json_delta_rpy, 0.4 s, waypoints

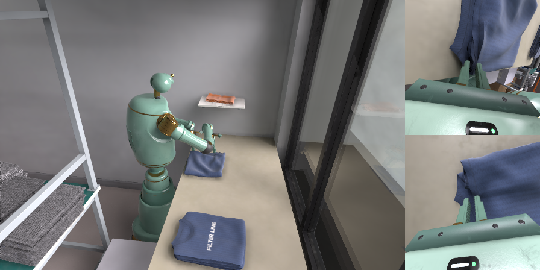R 481 -38 845, 24 -18 -95, -53 -85 2, 12. L 335 60 840, -10 -65 -76, -46 -65 61, 14. Base. Camera -289 -1525 1877, 36 81 -47, 91 -40 1

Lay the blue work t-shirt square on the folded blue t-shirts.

{"right": {"position": {"x": 7.3, "y": 5.7, "z": 16.3}}, "left": {"position": {"x": 10.9, "y": 21.7, "z": 7.6}, "rotation": {"roll": 0.1, "pitch": 0.0, "yaw": 0.0}}, "base": {"forward": 0.1, "left": 0.0, "turn_left": 0.0}}
